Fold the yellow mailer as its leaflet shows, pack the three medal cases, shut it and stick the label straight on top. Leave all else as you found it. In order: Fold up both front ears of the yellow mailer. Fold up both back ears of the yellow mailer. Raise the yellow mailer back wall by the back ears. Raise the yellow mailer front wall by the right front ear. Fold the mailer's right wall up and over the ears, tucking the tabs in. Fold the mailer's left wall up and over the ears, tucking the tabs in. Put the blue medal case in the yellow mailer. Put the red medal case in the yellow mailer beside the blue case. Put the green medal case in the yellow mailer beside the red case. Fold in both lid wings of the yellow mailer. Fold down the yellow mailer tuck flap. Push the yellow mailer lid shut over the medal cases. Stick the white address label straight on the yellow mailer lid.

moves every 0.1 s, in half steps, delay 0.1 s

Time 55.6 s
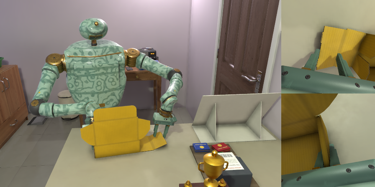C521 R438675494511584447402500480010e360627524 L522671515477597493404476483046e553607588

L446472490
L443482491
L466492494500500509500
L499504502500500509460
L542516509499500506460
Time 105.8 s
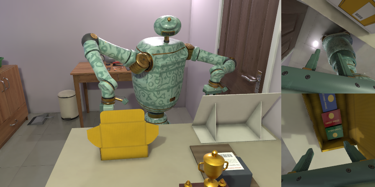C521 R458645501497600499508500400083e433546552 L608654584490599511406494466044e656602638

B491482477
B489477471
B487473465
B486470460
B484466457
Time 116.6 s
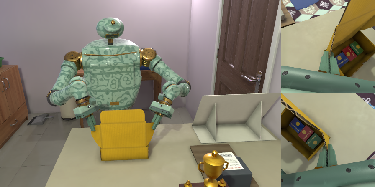C521 R444639480529594481446499416002e381619535 L511641485453570447425500566002e565623579

R504500506500522500500 L496500505501478498500
R504500508500520500500 L494500506501470498500
R504500508500524500500 L491500508500464500500
R506500506502530501500e508502501 L490502509498462499500
R508500509500536500500e513502500 L490504511494462498500e478528503
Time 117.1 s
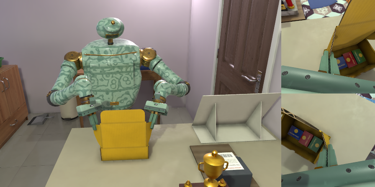C521 R446639482523594474427500432002e381619536 L508641487470570435409500543002e565625580

R509500511498538499500 L490504509492464499500
R508502513496538499500 L490506509489464501500
R508502513494538498500 L490508509487464500500
R508504513494538498500 L490508509487468500500
R508504513493536496500 L494506506489474501500
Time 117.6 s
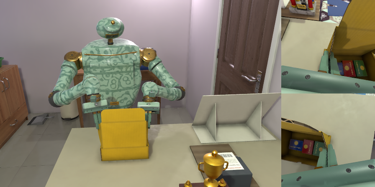C521 R448639485514591461408498461002e383621536 L505642490493564423401501510002e557633580

R508504513493534496500 L496506505489478501500
R507504511493528496500 L497506503491480501500
R506502508495522496500 L496506505491478501500
R504502506495518496500 L494508506489472502500
R504504508495520496500 L493510508482470502500
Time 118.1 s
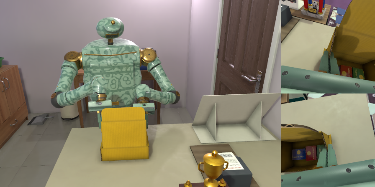C521 R451641487507587452401499484002e386622537 L503643491505557418400499493002e549640582

R505506510492526493500 L496516513470478501500
R506508513486528491500 L499522516466488499500
R504512518479522493500 L503522516472498497500e524506536
R502516520475512494500 L504522512482502496500e528498524
R497516516478502497500 L506520508487504496500
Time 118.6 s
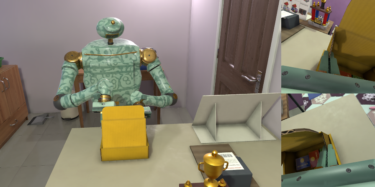C521 R453643491500577436400505505002e387627540 L501646495516533407402494481002e547646589

R496512511479498499500 L504518508489504496500
R494512511481496500500
R495512509483496501500
R496508505489496501500
hold
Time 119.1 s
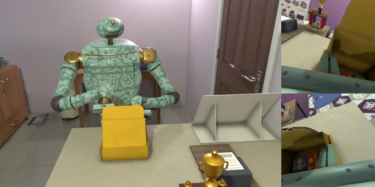C521 R452646494502566425400505502002e382631543 L501648496514524404401494484002e551645593

hold
R500500500500500500500
L504502499
hold
hold
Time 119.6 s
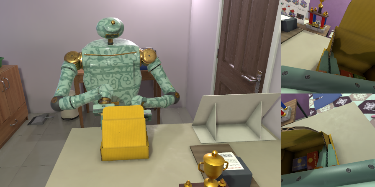C521 R452646494503566425400505500002e382631543 L502648496514525404401494484002e551645593

R500498500500500500500
hold
R499500502
hold
R499500502498500499518
hold
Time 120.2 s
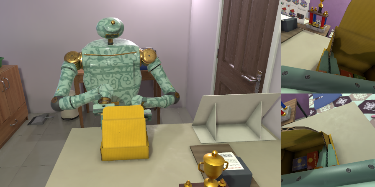C521 R452646494503566425400504500002e382631543 L502648496514525404401494484002e551645592

hold
hold
R499498502
R496482518496502499500
R493464540496500499540
R491460539503490503540
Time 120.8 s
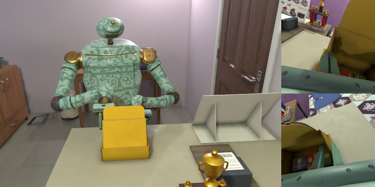C521 R452645495502565424400505501020e382631543 L502649496515527405402494483002e551645592

R490468524508480509529
R490476509510474514500e478476484
R490478505511470516500
R489480502512470515500
R489482502512470515500
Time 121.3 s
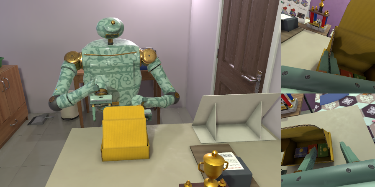C521 R449637501509569428401498485063e378629542 L502649496515526405402494483002e551645592

R487480500512470515500
R485480499514470515500
R486480497514470515500
R488480498512470515500
R491482497512470515500
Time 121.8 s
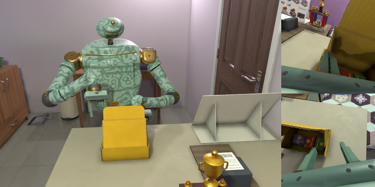C521 R446632501518579441410488457063e372621539 L502649496515526405402494483002e551645592

R490482492512470515500
R491480489512470515500
R491476484512470515500
R493476477512470515500
R497476472512470515500
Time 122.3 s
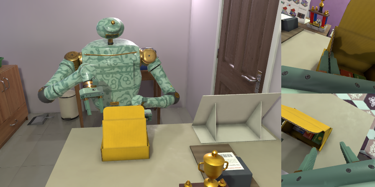C521 R443626499521588458431483430063e370613535 L502649496515526405402494483002e551645592

R500476468512470515500
R501476466512468515500e531470483
R501478466512470515500e533470484
R503478467512470515500e535466482
R505482472511470516500e539464484
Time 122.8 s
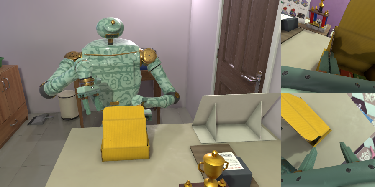C521 R443621491519594473454485413063e376604531 L502649496515526405402494483002e551645592

R512486477509470516500e541460486
R535492484510470514500e553456486
R560500491512470515500
R578508499512470515500
R584512507510470514500e598466504
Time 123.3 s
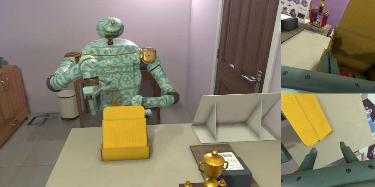C521 R450618484510599491485492401063e391593527 L502649496515526405402494483002e551645592

R579512510508474513500
R568510506507478511500
R543508504504486506500
hold
R502500501
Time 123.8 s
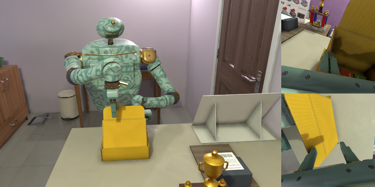C521 R468620486500600500507500400063e415586530 L502649496515526405402494483002e551645592

hold
hold
R504506508500502500500
R509512516500506500500
R509524522
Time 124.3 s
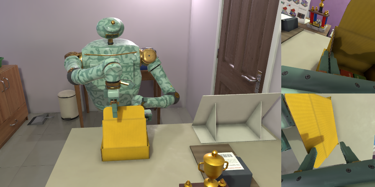C521 R469621486500600500508500400063e415587530 L502649496515526405402494483002e551645592

R504536527
R501546523
R500552513500502500510
R501552504508502501500
R502546501516500501484
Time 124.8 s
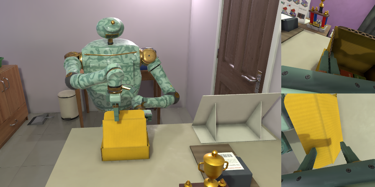C521 R470629491500600501506501400073e412593529 L502649496514526404402494483002e551645593

R500538500519500500500
R499534502516502501500 L500500500501500498514
R499524502
R499512502502500501500
L498498499
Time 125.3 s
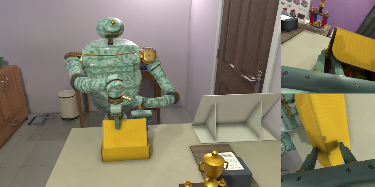C521 R470638492499599515505515401057e418595531 L502649496515526405402495483016e551645593

L497498503
L493490533
R498504499498502499494 L490480573500498500514
R499510497494502500500 L517480569502490494500e506510540
R499518496487500500496 L556488536504480487500e511500523
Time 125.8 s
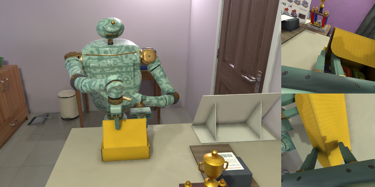C521 R470638492499599516506516401057e417595531 L501647501515526405402495483016e551647597

R499524496483500501500 L579494510506474481500
R499528502479500499500 L586498502508472477500
R497524508475500498500 L576498494509480473500
R497522509475500498495 L565500484510488472500
R497522508477500499500 L554502472512496470500e525476477
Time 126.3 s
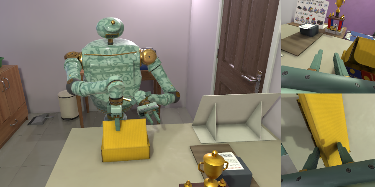C521 R470643493500600499506499400048e410602531 L519645508538527411407514465030e554646601

R499524508477502499500 L546504465515500467500e527470471
R498526506479502499500 L541504459515502467500
R498524506479500499500 L538506456515504469500
R497528508481500500500 L538508456517504470500
R497532509485500499505 L538506456517504468500
